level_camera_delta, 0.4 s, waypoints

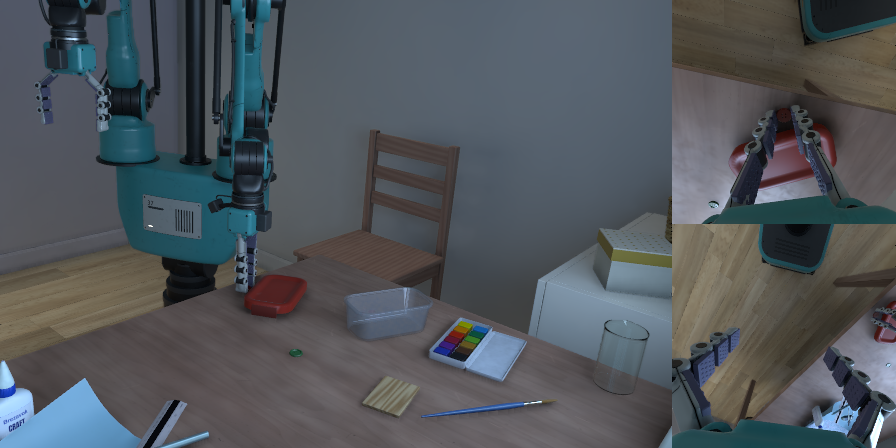R -504 241 1237, 0 100 0, 96 0 -28, 116. L -151 523 1183, 0 100 0, 28 0 96, 22. Camera 543, 2 31 95, 100 -7 0

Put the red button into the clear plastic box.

R500500500500500500500 L512428493501508500497
